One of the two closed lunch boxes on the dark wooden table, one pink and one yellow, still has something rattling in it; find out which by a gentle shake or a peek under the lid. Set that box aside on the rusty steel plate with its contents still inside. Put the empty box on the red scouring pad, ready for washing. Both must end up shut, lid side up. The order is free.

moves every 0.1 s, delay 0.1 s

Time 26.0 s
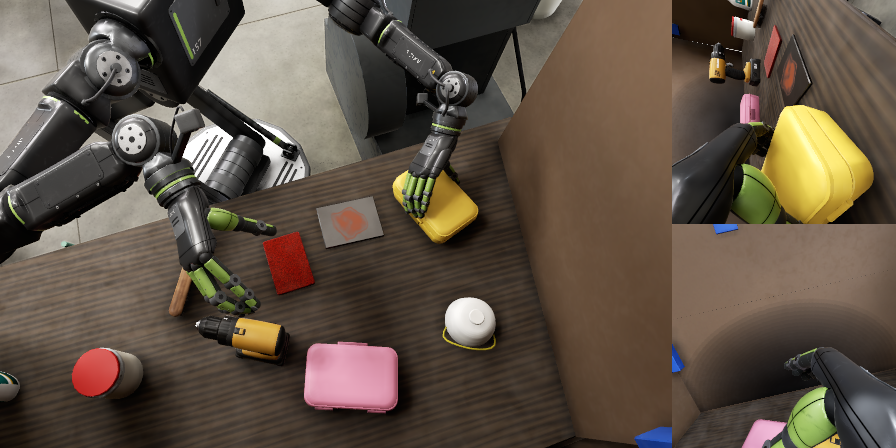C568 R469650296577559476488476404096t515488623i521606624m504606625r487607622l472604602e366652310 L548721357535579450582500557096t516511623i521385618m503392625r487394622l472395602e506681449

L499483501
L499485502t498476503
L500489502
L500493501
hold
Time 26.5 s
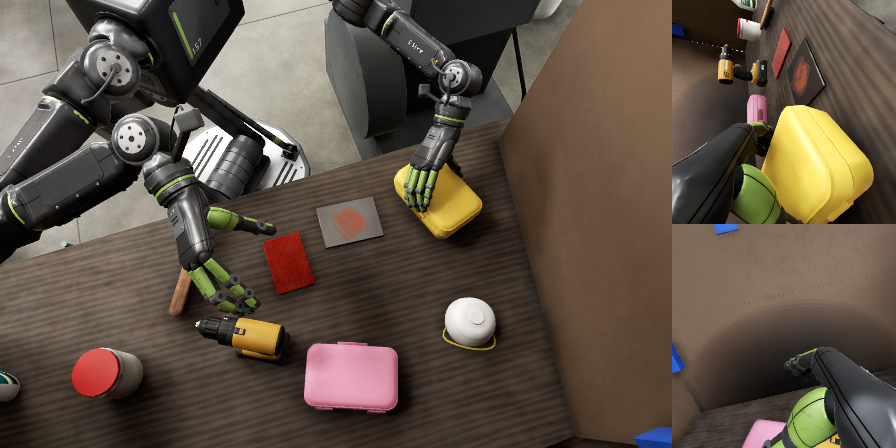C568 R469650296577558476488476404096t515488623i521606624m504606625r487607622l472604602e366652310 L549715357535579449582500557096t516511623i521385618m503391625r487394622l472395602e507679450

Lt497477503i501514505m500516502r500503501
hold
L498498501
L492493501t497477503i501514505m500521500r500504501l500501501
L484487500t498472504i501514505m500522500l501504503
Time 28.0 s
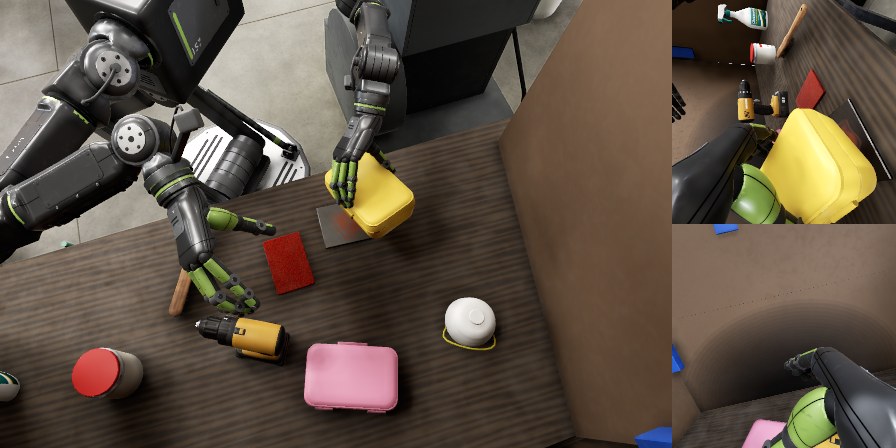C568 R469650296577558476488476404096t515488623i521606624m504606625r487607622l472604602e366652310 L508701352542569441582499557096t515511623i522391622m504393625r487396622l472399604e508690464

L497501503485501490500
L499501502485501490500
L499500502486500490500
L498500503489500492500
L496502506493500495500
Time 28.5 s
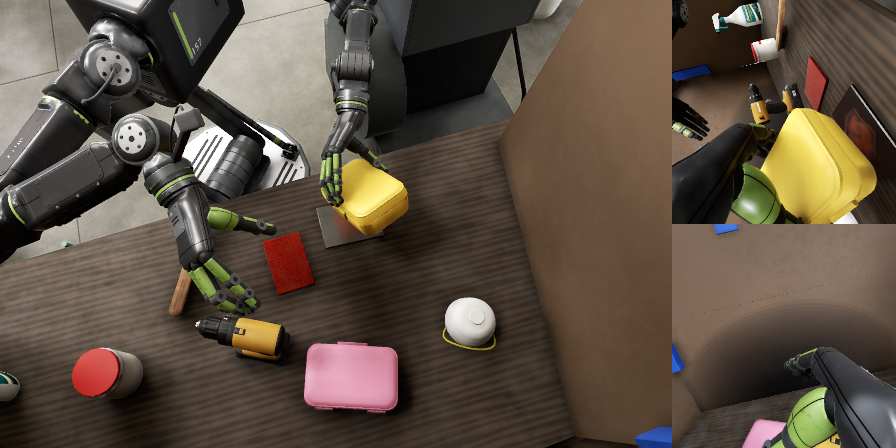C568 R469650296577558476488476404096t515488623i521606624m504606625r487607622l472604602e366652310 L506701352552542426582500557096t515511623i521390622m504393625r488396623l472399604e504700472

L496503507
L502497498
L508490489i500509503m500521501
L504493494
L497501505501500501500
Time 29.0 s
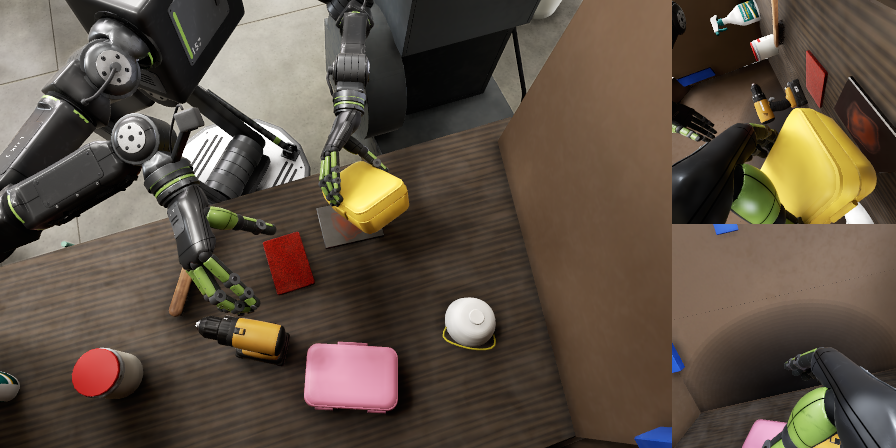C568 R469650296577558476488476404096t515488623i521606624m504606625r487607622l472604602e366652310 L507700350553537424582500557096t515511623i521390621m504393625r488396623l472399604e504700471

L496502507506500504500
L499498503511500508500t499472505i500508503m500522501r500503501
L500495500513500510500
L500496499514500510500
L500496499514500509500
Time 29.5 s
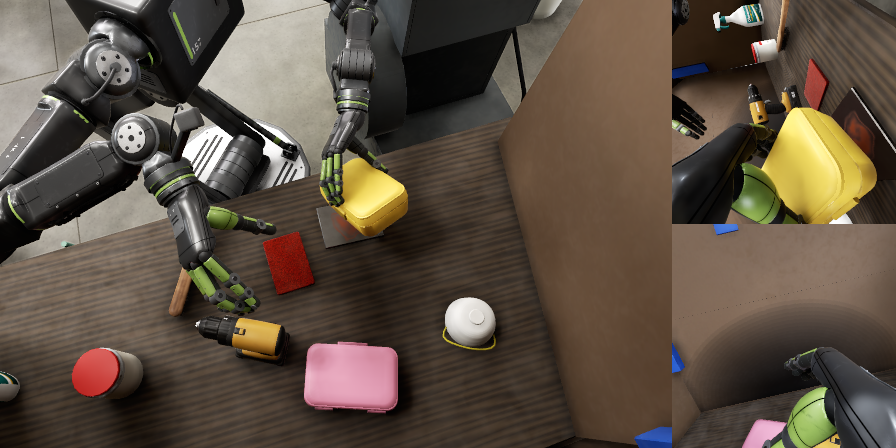C568 R469650296577558476488476404096t515488623i521606624m504606625r487607622l472604602e366652310 L506701352547555432582500557089t514501626i521393623m504401626r488398623l472399604e507694466

L501498500514500510500t502479498i499514504m501506498r500499499l500504502
L501498500514500510500t502483495i499515504m501503498l500507503
L501498500511500508500t501523496i500505500m500505499r500500498l500501501
L500498501t499520498i501497498r500502499l500501500
Lt499504499i501495498m500504501r500503499l500510503
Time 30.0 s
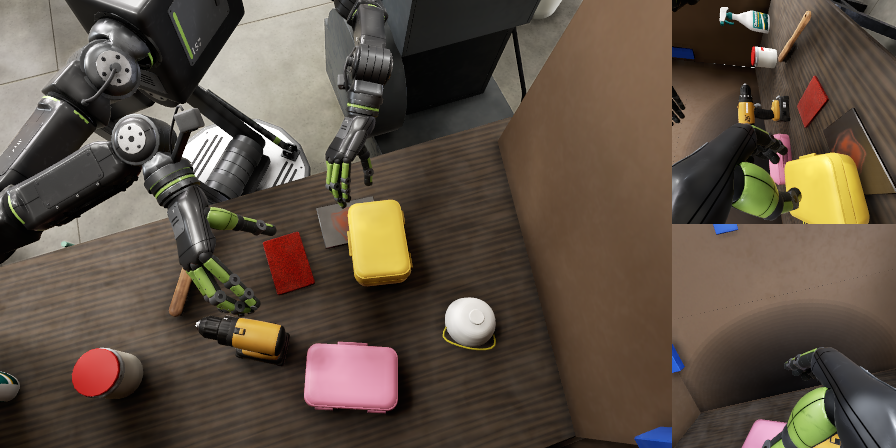C568 R469650296577558476488476404096t515488623i521606624m504606625r487607622l472604602e366652310 L507701352536577447582500557058t515486626i521409627m504418625r488399622l472403606e508686459

Lt500500499i500502499m500504500r500505500l500503502
L500499501t500497500m500505500r500505500l500511502
Lt500497500i500505500m500505500r500505500
Lt500497500i500506500m500504500r500505500
Lt500497500i500506500m500505500r500505500l500505500
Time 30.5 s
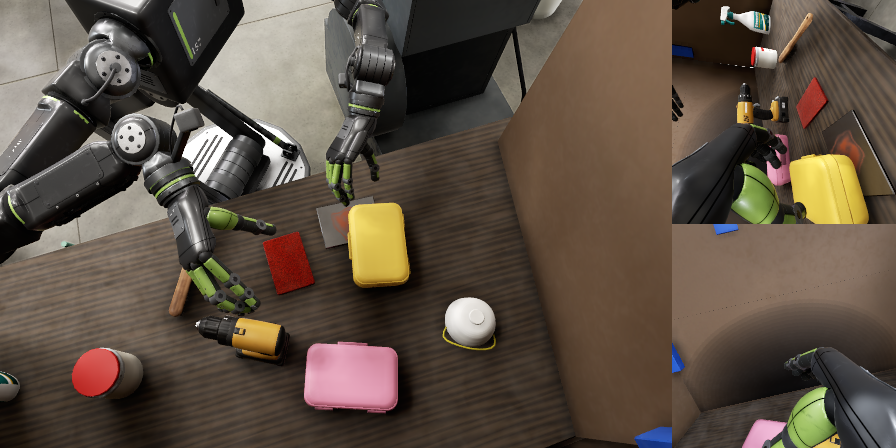C568 R469650296577558476488476404096t515488623i521606624m504606625r487607622l472604602e366652310 L507701352536577447582500557053t515486625i521411625m504425625r488406621l472417609e508686459

Lt500497500i500505500m500505500r500505500l500505500
Li500505500m500504500r500505500l500505500
Lt500497500i500505500m500505500r500505500l500505500
Lt500497500i500505500m500504500r500505500l500505500
Lt500496500i500505500m500505500r500505500l500505500
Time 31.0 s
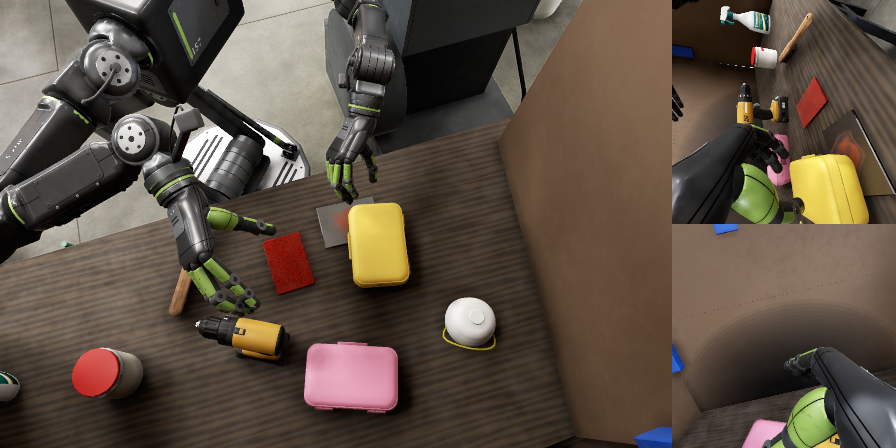C568 R469650296577558476488476404096t515488623i521606624m504606625r487607622l472604602e366652310 L507701352536577447582500557041t515482625i521419625m504432625r488414621l472425609e508686459

Lt500496500i500505500m500505500r500505500l500505500
Lt500496500i500505500m500505500r500505500l500505500
Lt500496500i500505500m500505500r500505500l500505500
Lt500496500i500505500m500505500r500505500l500505500
Lt500495500i500505500m500505500r500505500l500505500
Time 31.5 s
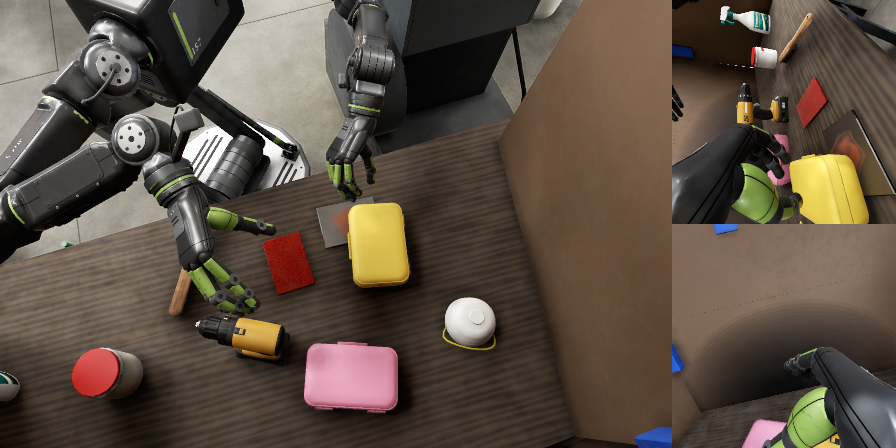C568 R469650296577558476488476404096t515488623i521606624m504606625r487607622l472604602e366652310 L507701352537577447582500557028t515476625i521427625m504440625r488422622l472433609e508686459

Lt500495500i500505500m500505500r500505500l500505500
Lt500495500i500505500m500505500r500505500l500505500
Lt500495500i500505500m500505500r500505500l500505500
Lt500495500i500505500m500504500r500505500l500505500
Lt500495500i500505500r500505500l501505500
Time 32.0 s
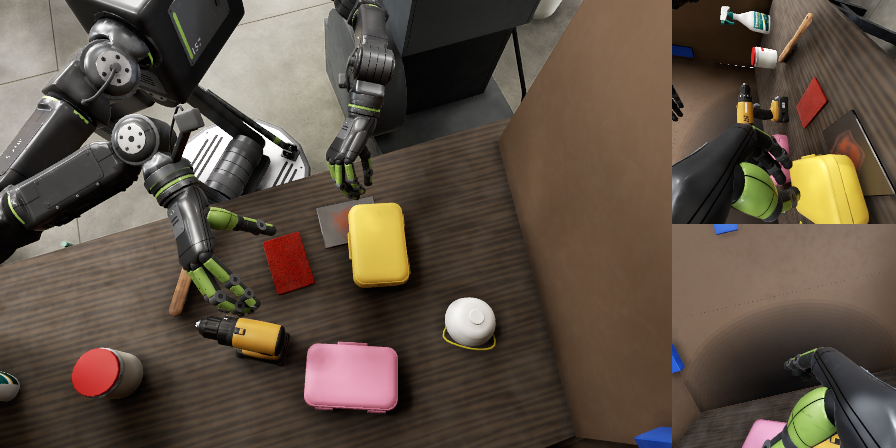C568 R469650296577558476488476404096t515488623i521606624m504606625r487607622l472604602e366652310 L507701352537577447582500557012t515469625i521435625m504448625r488430622l472441609e508686459

Lt500495500i500505500r500505500l501506500
Lt500495500i500505500r500505500
Lm500498500r500507500l500501500
Lt500513500i500491500m500482501r500494500l499481500
Lt500520500i500476500m500471501r500480500l499472500
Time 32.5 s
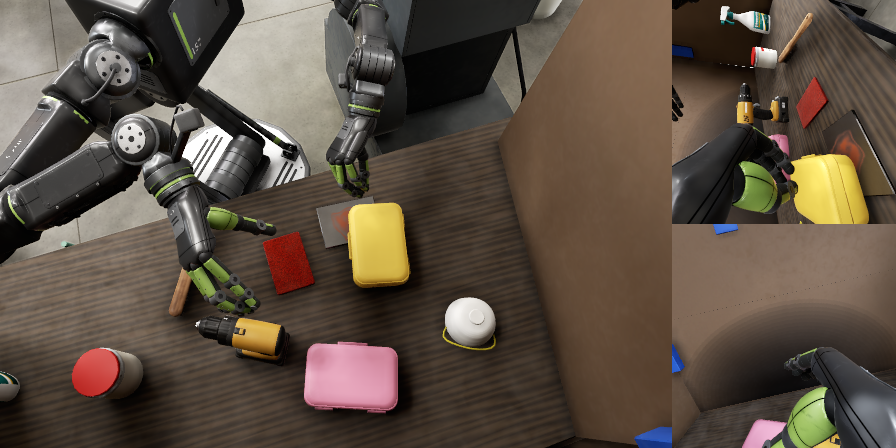C568 R469650296577558476488476404096t515488623i521606624m504606625r487607622l472604602e366652310 L507701352537577447582500557003t515463625i521442625m504448625r488439622l473446609e508686459

Lt500533500i500467500m500462500r500471500l500468499
Lt500533500i500464499m500461499r500471501l499471495
Lt500537494i500465492m500464493r500464493l497467485
Lt500532489i500465482m500464483r500464485l498470480
Lt502527483l499476479
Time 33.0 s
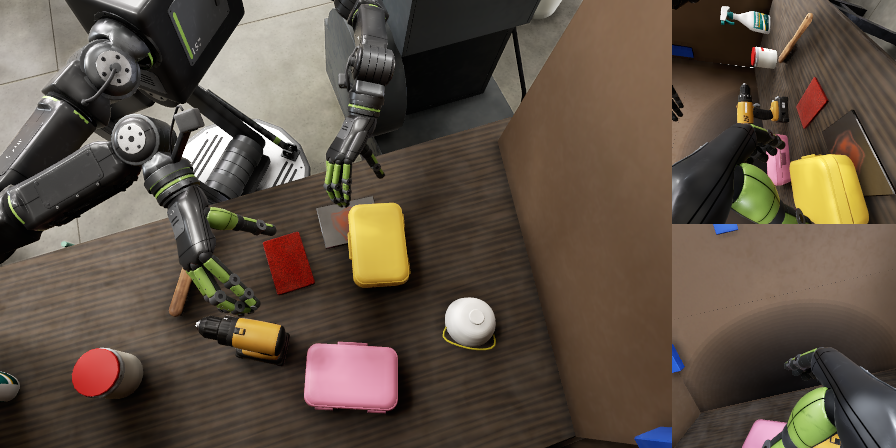C568 R469650296577558476488476404096t515488623i521606624m504606625r487607622l472604602e366652310 L507701352537577447582500557096t515513623i521390622m504390622r488391619l469393600e508686459

Lt499518486m500487490
Li500495495m500495495r500493494l500495494
L500499501500501500500i500498498m500498498
L502500500499504500500t500501499
L504500499497507499500
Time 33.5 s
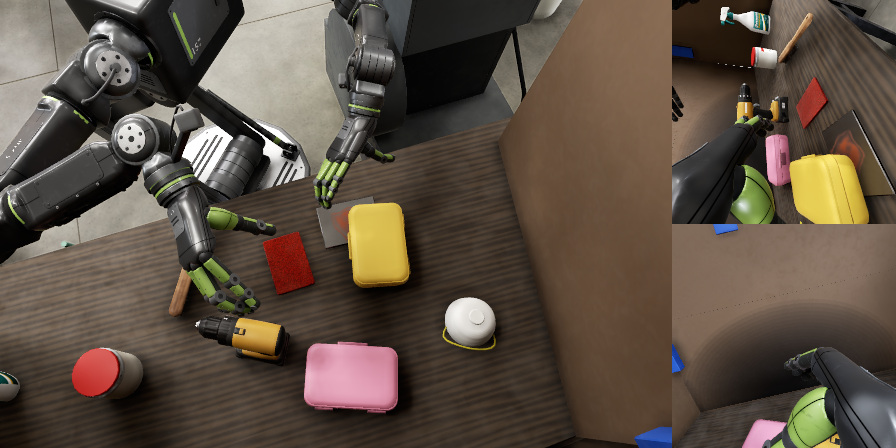C568 R469650296577558476488476404096t515488623i521606624m504606625r487607622l472604602e366652310 L507701352536577447583500556096t515536607i521370607m504370608r488369605l469375584e508686459

L506502499496509498500
L508503498496512498500
L509504497496514497500
L509503496495515497500
L510503497495515497500
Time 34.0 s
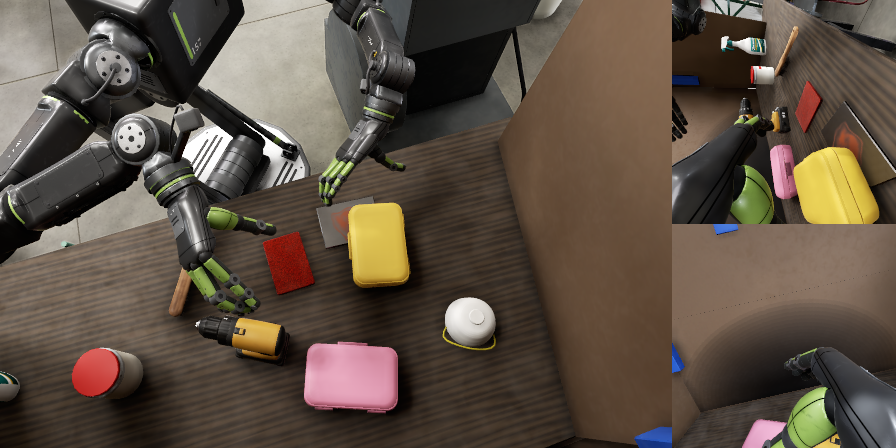C568 R469650296577558476488476404096t515488623i521606624m504606625r487607622l472604602e366652310 L511703349526571434593500537096t515536607i521370607m504370608r488369604l469375584e507687456

L510503497495514497500
L508503497496513498500
L507503497497511498500
L506504498497509498500
L505505499497507498500
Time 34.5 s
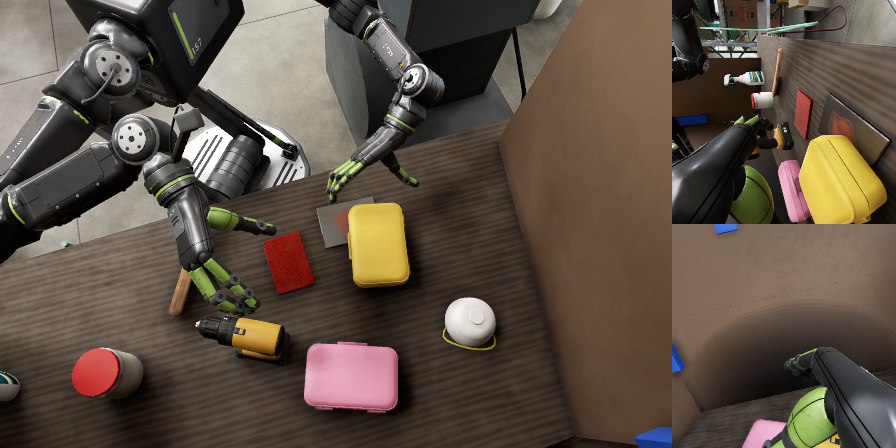C568 R469650296577558476488476404096t515488623i521606624m504606625r487607622l472604602e366652310 L515706347510564424599499511096t515536607i521370607m504370608r488369604l469375584e505684449

L503506500498504499500e500494496
L501507501499502499500
hold
hold
hold
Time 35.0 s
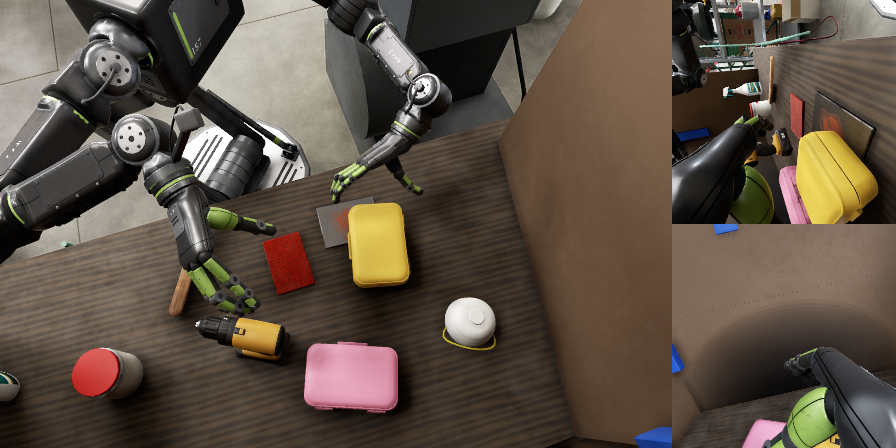C568 R469650296577558476488476404096t515488623i521606624m504606625r487607622l472604602e366652310 L516708346507562422600498507096t515536607i521370607m504370608r488369604l469375584e505683448

L500505495t500496505i500506505m500505505r500505505l502503504e498495492
L501512489e495492485
L501517486t500496504i500506504m500505504r500505504e492491480
L501520487500500500500t500496503i500505504m500505504r500505504l501504504e489491478
L501518492i500503503r500504503l501504504e490494483
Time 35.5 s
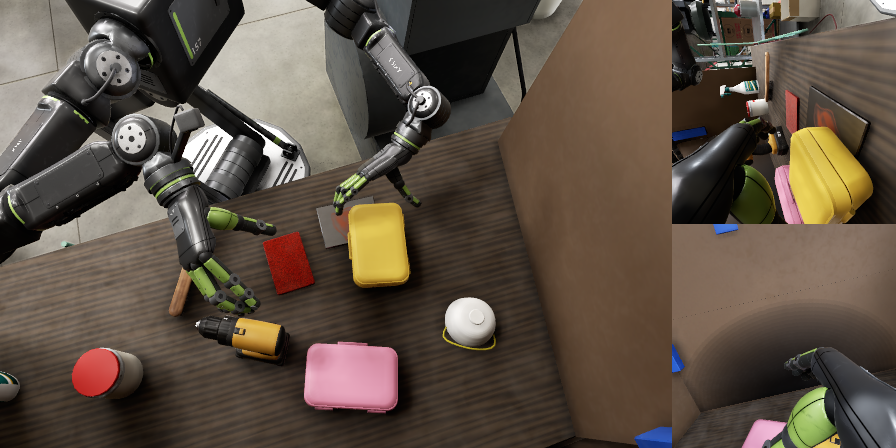C568 R469650296577558476488476404096t515488623i521606624m504606625r487607622l472604602e366652310 L517716340507563422600498507096t515531612i521378613m504376614r488375610l471379588e501679440

L500514498t500497502e495498490
L500508501t500499500e497499495
Lt500494503i500505502m500503501
Lt500499500i500501500m500501500
Lt500495502i500503501m500502500
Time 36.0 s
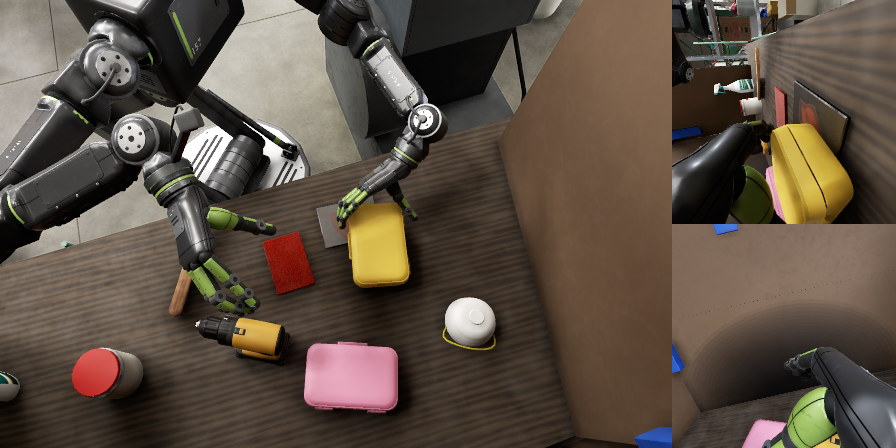C568 R469650296577558476488476404096t515488623i521606624m504606625r487607622l472604602e366652310 L517720340507563422600498507096t515525615i521382616m504380616r488378612l471382591e500679438

L499499501t500501500i500502503m500504504r500505504l500503503
L499502501t500497502i500502502m500504503
L499504501t500497502i500504503m500504503r500506504l500503503
L499504501i500507504m500505503r500506504l500504503
L500502501i500501500r500506503l500505504
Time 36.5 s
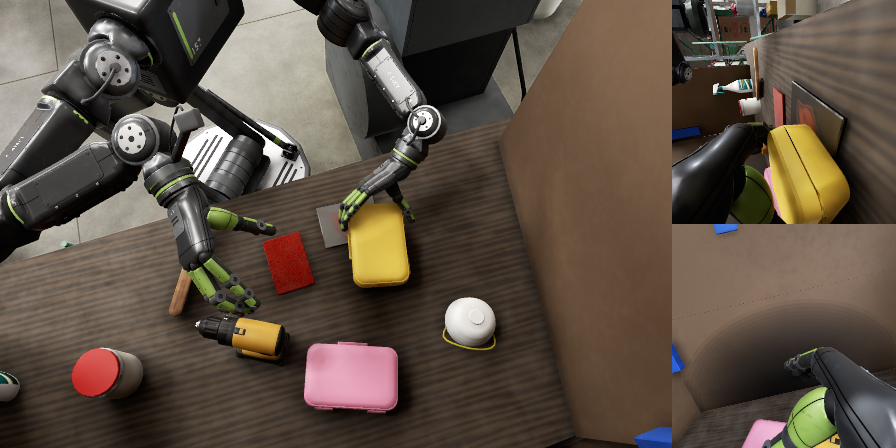C568 R469650296577558476488476404096t515488623i521606624m504606625r487607622l472604602e366652310 L517722339507563422600498507096t515522617i521385619m504385620r488384616l471385595e499679438

Lt500498501m500505503r500506503l500505504
Lt500502499m500505503r500506503l500505504
Lt500503498i501498499m500505502l500505503
Lt500503498i500498499m500505502r500504502l501506504
Lm500505501r500504501
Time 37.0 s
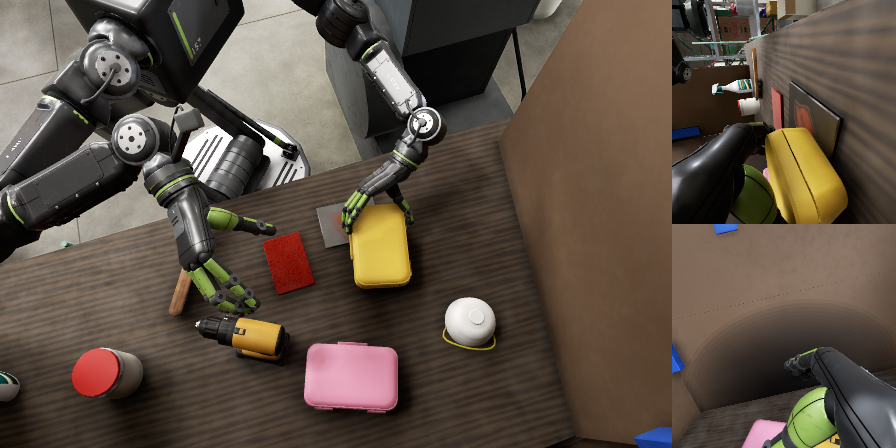C568 R469650296577558476488476404096t515488623i521606624m504606625r487607622l472604602e366652310 L517722339507563422600498507096t515523616i521384618m504392624r488393621l472395601e499679437

Lm500504501r500506500
Lm500504501l500503501
Lm500506501r500504500l500503502
Lr500505500l499500500
Lt500498501i500501500m500501500r500495500l500497499
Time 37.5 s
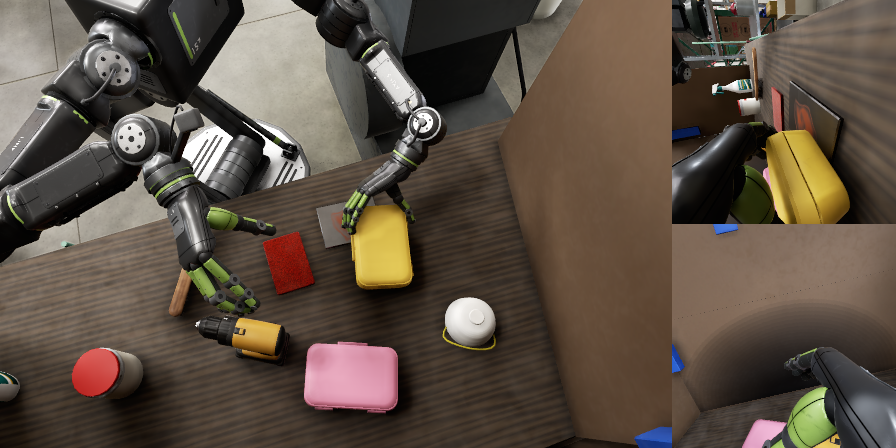C568 R469650296577558476488476404096t515488623i521606624m504606625r487607622l472604602e366652310 L517722339507563422600498507096t515524616i521383617m504397625r488400622l472399604e499679437

Lt500491504i500504502m500501500
Lt500493503i500503501
Lt500496502m501504501
Lm501507501
Li500501501r500501500
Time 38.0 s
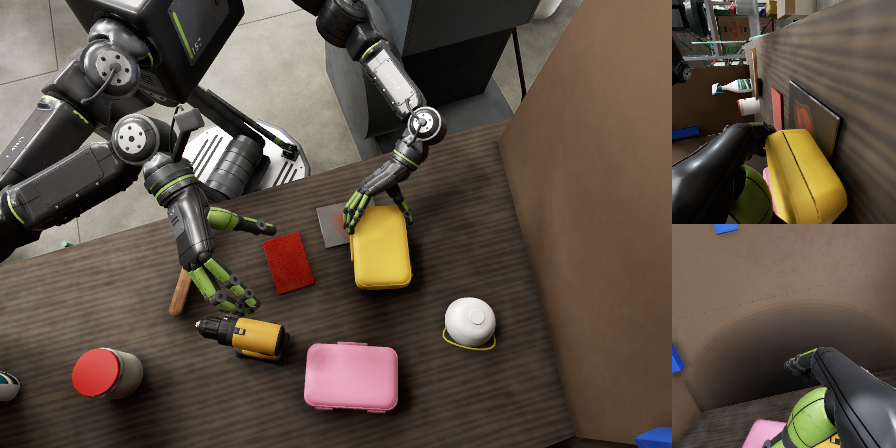C568 R469650296577558476488476404096t515488623i521606624m504606625r487607622l472604602e366652310 L517722339507563422600498507096t515519618i521387619m504394625r488395622l472398603e499679437

hold
hold
Lr500499500
Lm501507501
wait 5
L497499504499498499500t499499500m501508501r500501500e511502514
L493499507498495499500
L489499512498492500500
L485499515497490499500
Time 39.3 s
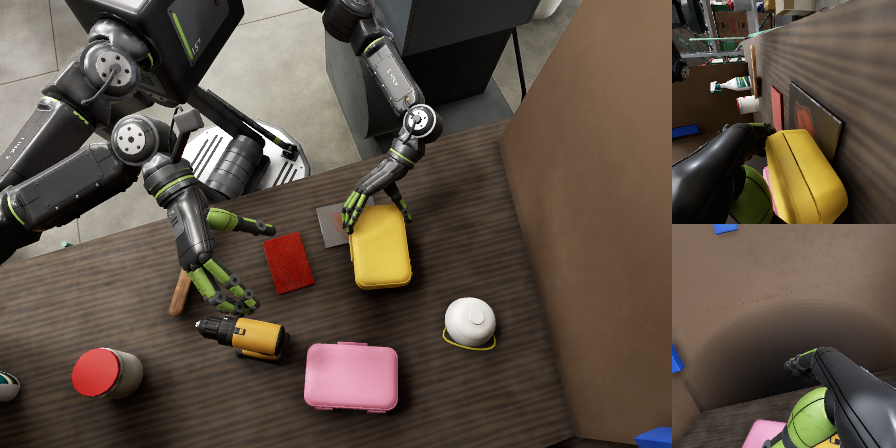C568 R469650296577558476488476404096t515488623i521606624m504606625r487607622l472604602e366652310 L515722341512562422599497513096t515520618i521388620m504395625r488395622l472398603e505683448

L483499516496489499500t500497501i500501500
L482499515496489499500
L482499515498489499500t500496502i500501500m500508501
L482498514499488500500t499496502i500501501m500509501
L483498513499488500500
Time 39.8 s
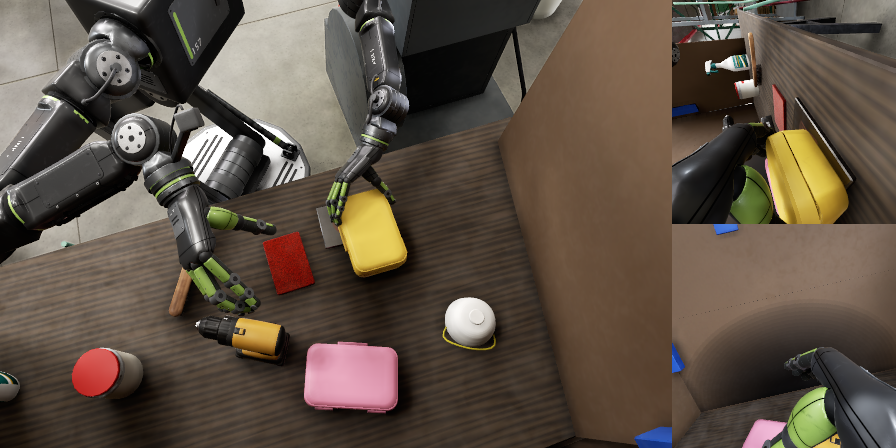C568 R469650296577558476488476404096t515488623i521606624m504606625r487607622l472604602e366652310 L507722349530558424594496534096t516519619i521389620m504395625r488395622l472398603e512683467

L484499513499489500500
L486500512500490500500
L487499510500492501500i500501500m501510501e504487504
L489499507500494501500e500504506
L493499505500496501500
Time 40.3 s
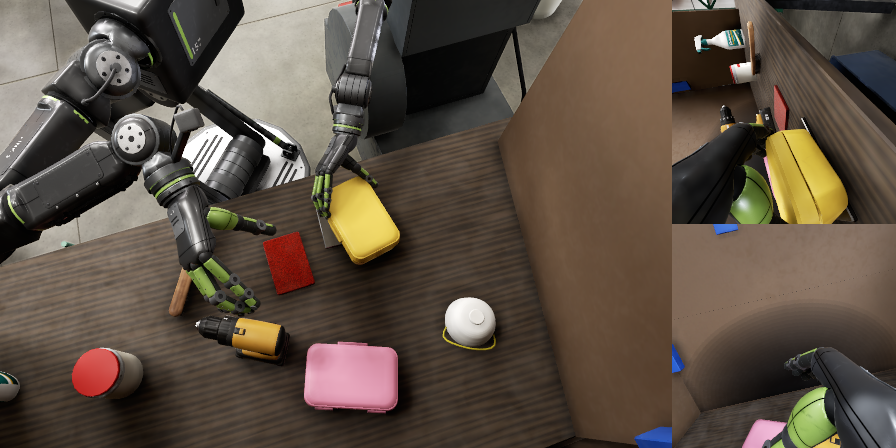C568 R469650296577558476488476404096t515488623i521606624m504606625r487607622l472604602e366652310 L500722355545557431585496552096t515519618i520390620m504394626r488395622l472398603e515676471

L497499503
L499499502499499500500
hold
Lt501497501
Lt501498501m500507501
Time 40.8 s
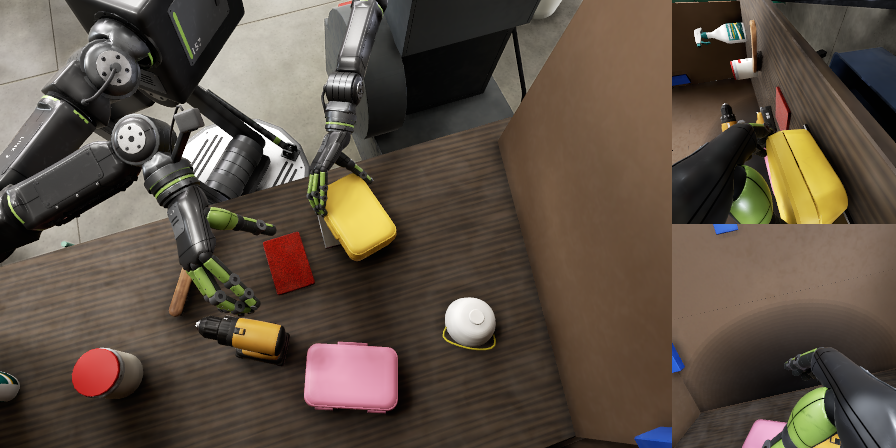C568 R469650296577558476488476404096t515488623i521606624m504606625r487607622l472604602e366652310 L499722356546557432584497554096t515519618i520390620m504394626r488395622l472397603e514679472

Lt500499500m500502500l500499500
Lt499502499i500499499m500499499r500499500
Lt500503499i500496498m500497498r500496499l500498499
Lt500505497i500494496m500495497r500494498l500496497
Lt501512491i500485489m500477483r500477485l499483486
Lt501512491i500485490m500480486r500480486l497480482
Lt500508493i500489492m500487490l497484485
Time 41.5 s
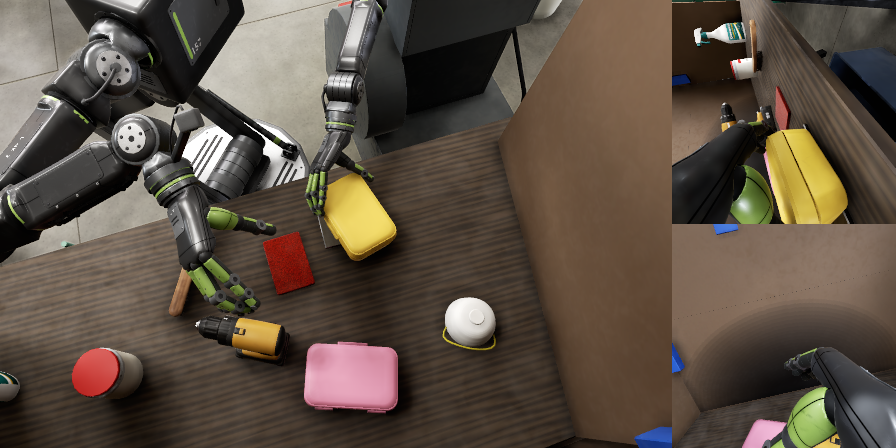C568 R469650296577558476488476404096t515488623i521606624m504606625r487607622l472604602e366652310 L499722356546557432584497554096t515530612i521379612m504378615r488379613l472387596e514679472

Lt500503496m500496496r500494494
Lt500502498i500498498m500498498l499497497
hold
hold
Le498506500
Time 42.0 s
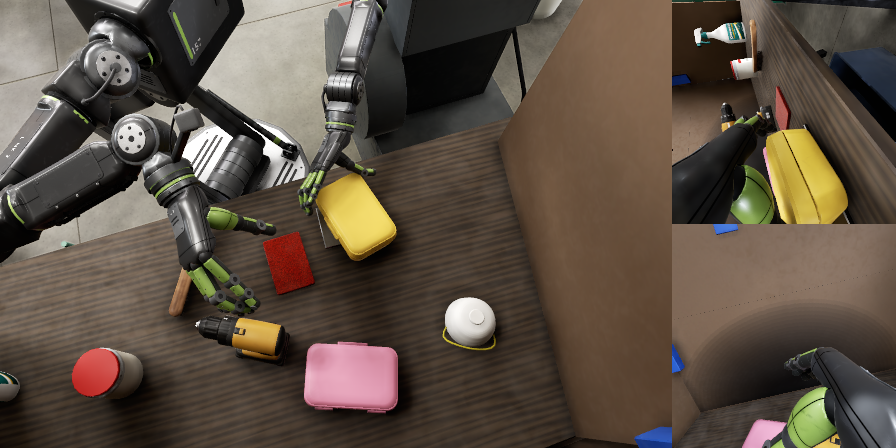C568 R469650296577558476488476404096t515488623i521606624m504606625r487607622l472604602e366652310 L499722356546557432584497554096t515536606i521371607m504370608r488369604l469376585e514679472

Le495517502
Le491528503
Le487533503
Le485533501
Le483533499
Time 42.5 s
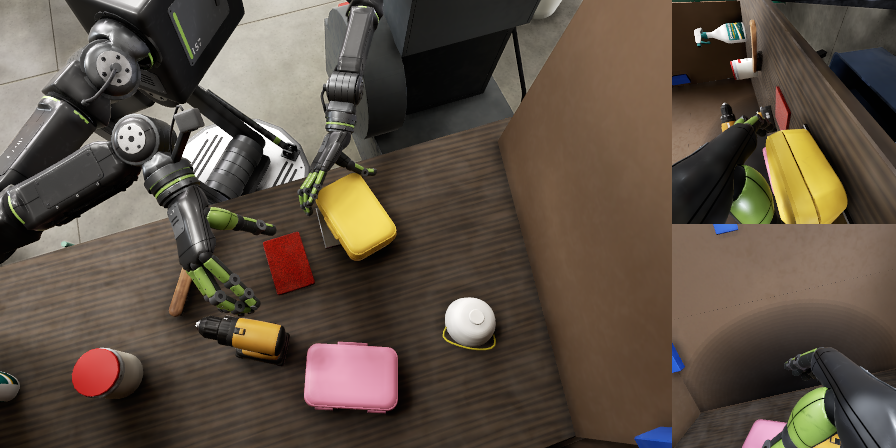C568 R469650296577558476488476404096t515488623i521606624m504606625r487607622l472604602e366652310 L499722356546557432584497554096t515536606i521371607m504370608r488369604l469376585e509693474

Le481532497
L499498500e479531495
L500498501e477529494
Le484519495
L500499501
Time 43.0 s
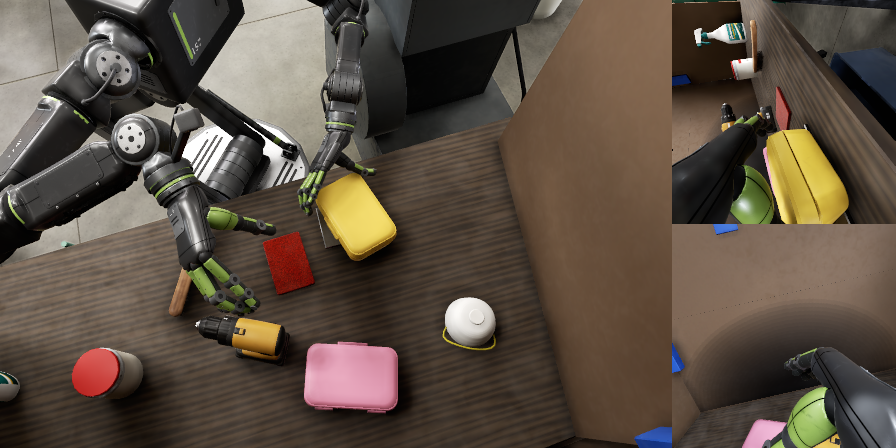C568 R469650296577558476488476404096t515488623i521606624m504606625r487607622l472604602e366652310 L499722356545557432584497553096t515536606i521371607m504370608r488369604l469376585e499708472

hold
hold
Rt500499500i500502500
Rt500493497i500508496m500504498r500502499
Rt500485492i500515492m500512493r500509495l500505497
Rt501480487i500520486m500518488r500513492l499509494
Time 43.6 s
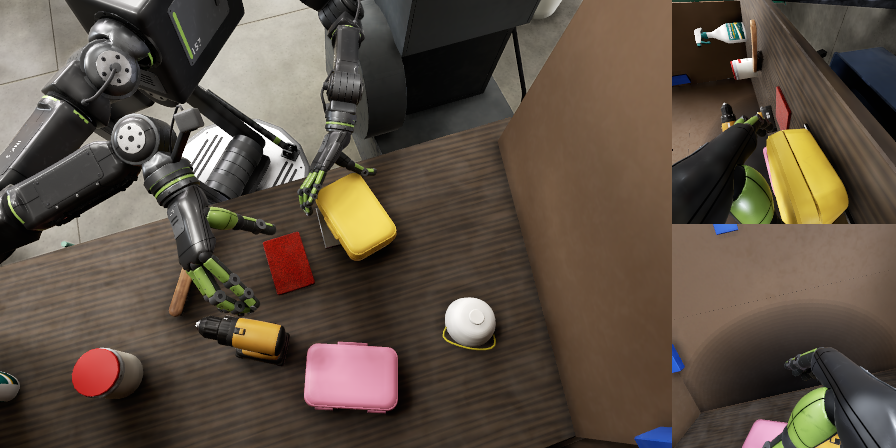C568 R469650296577558476488476404096t515484622i521609623m504609624r487608621l472605602e366652310 L499722356546557432584497554096t515536606i521371607m504370608r488369604l469376585e499708472

Rt500483486i500519485m500518486r500520486l498516486
Rt499491492m500512490r500514489l498516485
Rt500496496r500509492
Rt500499498r500504496
Rm500501499l499503497
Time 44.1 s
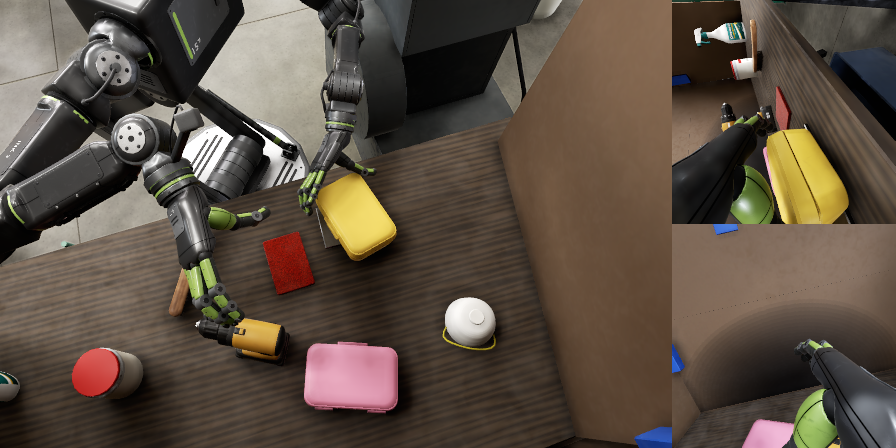C568 R469650296577558476488476404096t515464608i521630607m504630609r487629606l470623586e366652310 L499722356546557432584497554096t515536606i521371607m504370608r488369604l469376585e499708472

R502501500500500502500 L501494501
R506506496501501505500 L502485500
R512514491503501509500 L507474500
R517520487504501513500 L516466500501500501500
R520523486504501515500 L528467501502499502500
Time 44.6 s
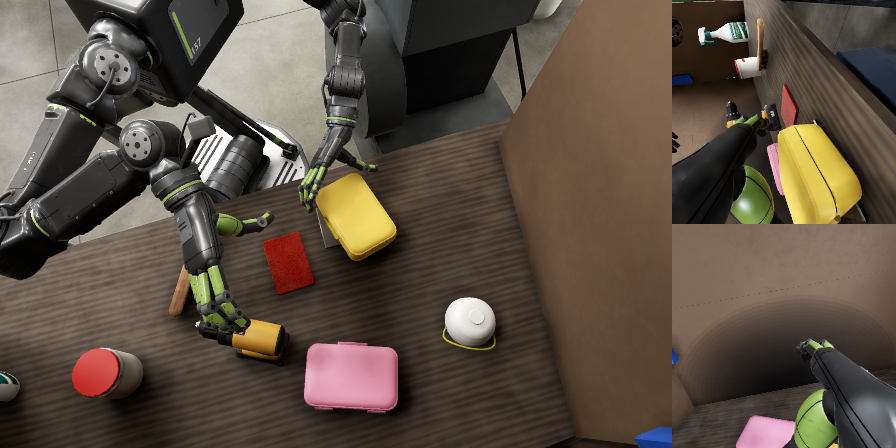C568 R472655293571567477490478403096t515464606i521630607m504630608r487631604l469625583e380667306 L501714355546557432584497554096t515536606i521371607m504370608r488369604l469376585e502703470

R521525486504502517500 L539476503503499502500
R521526485504502517500 L547483505503500501500
R521526484504502517500e529499499 L549486506503500502500
R521526484504502517500e527492499 L547488506504499502500
R521525484504501517500e527491500 L543490505503499501500
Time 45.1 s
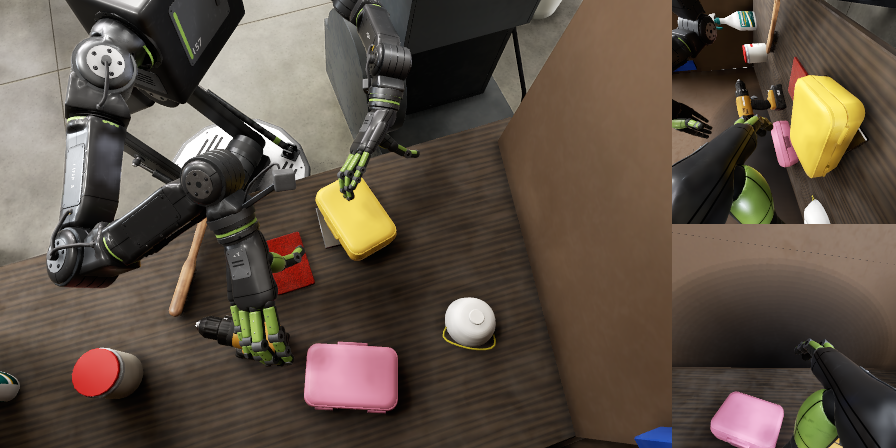C568 R485672283542589482493484402096t515464606i521630607m504630608r487631604l469625583e400671305 L527703357544563436584496554096t515536606i521371607m504370608r488369604l469376585e509691467

R521526484504501517500e531491502 L538491504503500501500
R521526484504502517500e530489503 L532492504502500501500
R521527484504502516500e533488505 L525493503502499501500
R521527484505501516500e537489508 L518495503
R521526485504501516500e540488511 L510495502
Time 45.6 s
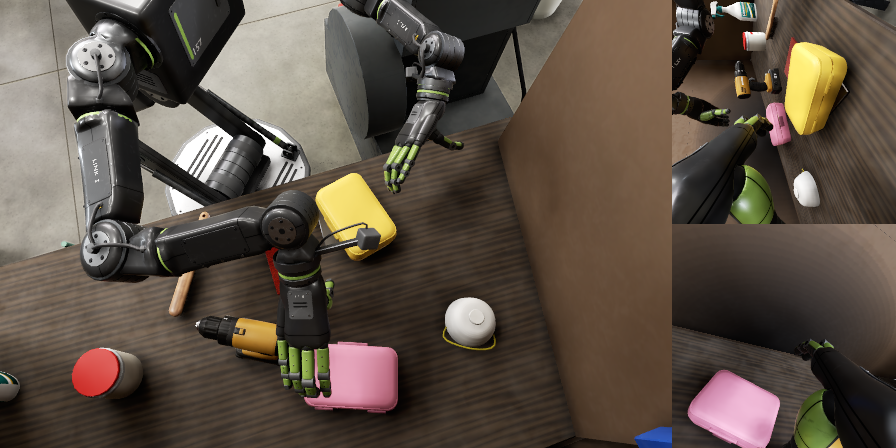C568 R495688273510599491495491401096t515464606i521630607m504630608r487631604l469625583e418664308 L544700359543567439584496554096t515536606i521371607m504370608r488369604l469376585e511682462

R519525486503502515500e540488514
R516524488503501513500e537494516 L500499502500500500500
R513523490502501510500e533500517
R509522494501501507500 L499499501
R504516498501500503500
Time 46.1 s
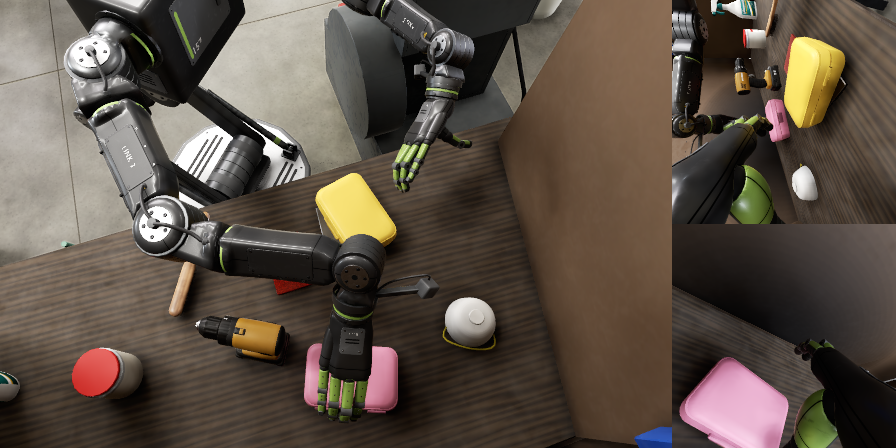C568 R503700267488599496494495400096t515464606i521630607m504630608r487631604l469625583e437662316 L545700359542567439584496554096t515536606i521371607m504370608r488369604l469376585e511682461

R501511500500500501500
hold
R500500502
hold
hold
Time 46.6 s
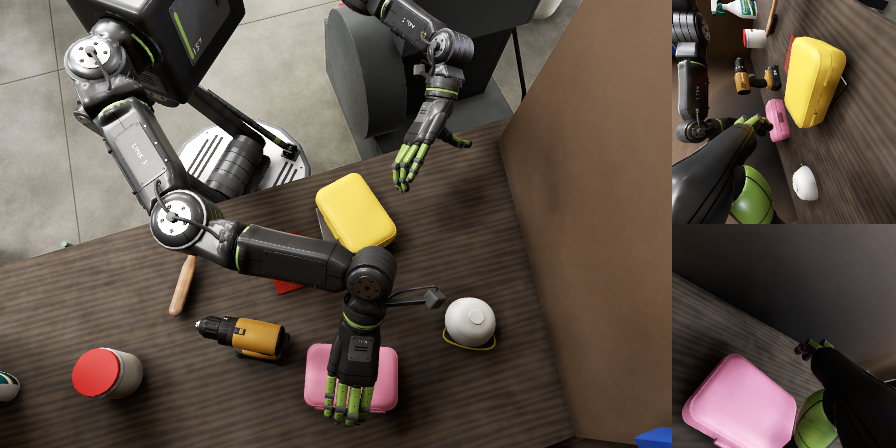C568 R503705266486599496494495400096t515464606i521630607m504630608r487631604l469625583e438663317 L545700359543567439584496554096t515536606i521371607m504370608r488369604l469376585e511682461

hold
R499498502
R499497503
hold
R499497502
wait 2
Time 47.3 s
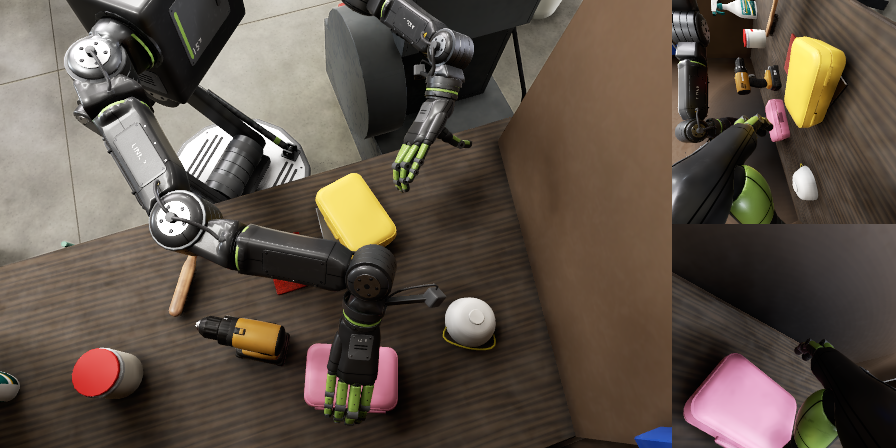C568 R503704267486599496494495400096t515464606i521630607m504630608r487631604l469625583e437663316 L545700359543567439584496554096t515536606i521371607m504370608r488369604l469376585e511682461

R498509500t500503504i500495505m500495505r500495504l501497504
R496519498t500511509i500494505m500489509r500489509l503492509
R495527497t500510508i500494505m500495504r500493506
R495529497t500502502i500493505m500495504r500496504
R496526499t500499500r500498502
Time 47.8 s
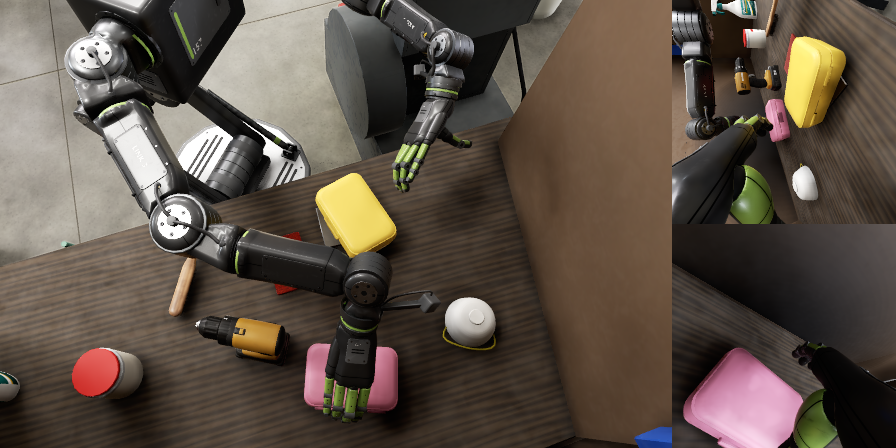C568 R502716265486599496494496400096t515473614i521622614m504623615r487623612l472617592e436668316 L545700359543567439584496554096t515536606i521371607m504370608r488369604l469376585e511682461

R498518501t500499499m500497502
R499508501t500502501
R499502501t500501500i500499501m500499501
Rt500507504i500495502m500497501
Rt500501501i500501500m501500500
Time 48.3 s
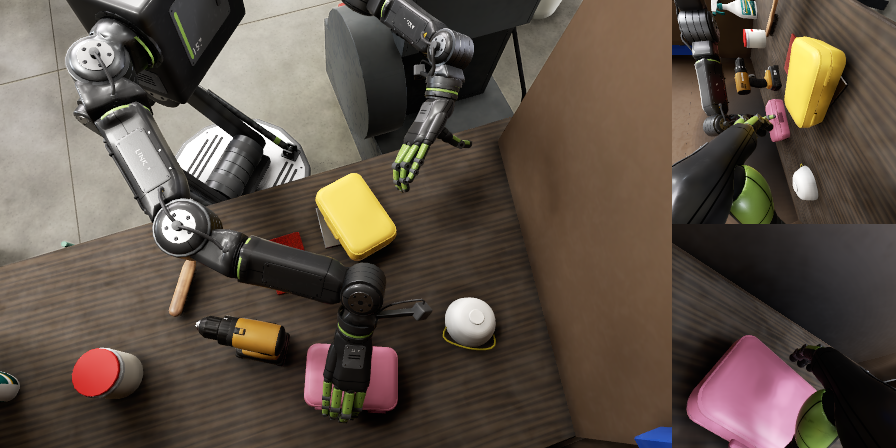C568 R501721265486599496494495400096t515474614i521618616m504620617r487621613l472617592e436670316 L545700359543567439584496554096t515536606i521371607m504370608r488369604l469376585e511682461

Rt500502502i500496503m500496503r500494504l500496504
R499501501t500503502
R499504502i500494504m500495503r500494504l500495504
R500504502i500494503m500495503r500494503l500495504
R500501501t500502501i500494503m500495503r500494503l500496503
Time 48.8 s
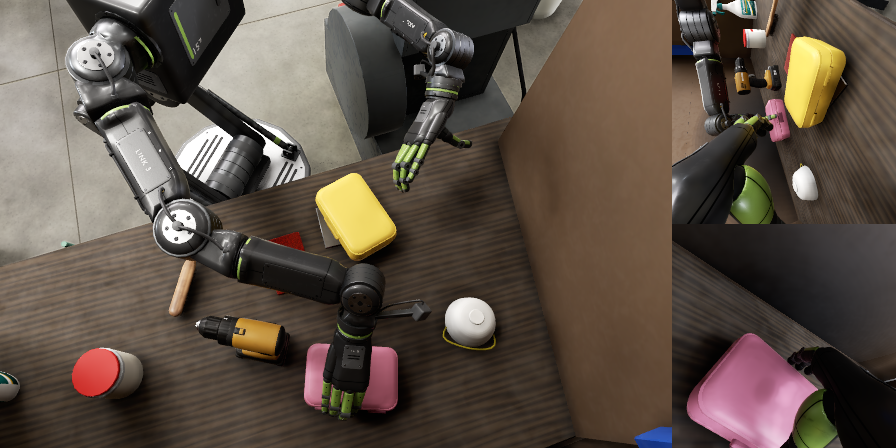C568 R501723265486599496494496400096t515479618i521613620m504614621r487614618l472612597e436671317 L545700359543567439584496554096t515536606i521371607m504370608r488369604l469376585e511682461

Rt500502502i500499501m500496503r500495503l500496503
Rt500503502m500495503r500496502l500493505
Rt500505503m500499500r500501500
Rt500506503m500500499r500501499
Rt500511503i500490504m500495501r500498501
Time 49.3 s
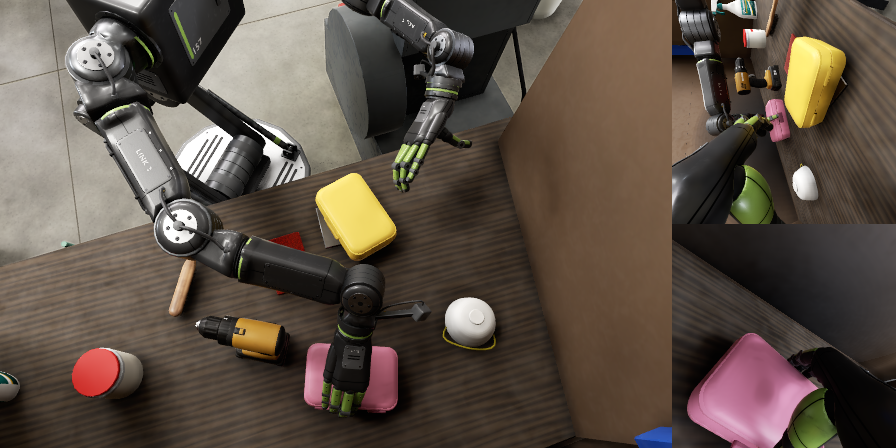C568 R501723265486599496494495400096t514482621i521613621m504611623r487610620l472603603e436671317 L545700359543567439584496554096t515536606i521371607m504370608r488369604l469376585e511682461

R499500502t501522504i500484505m500491502r500496501
Rt501530505i500480506m500488503r500495501
Rt501526505i500483505m500490502r500495501
Rr500497501
Rt500523504i500486504m500491501
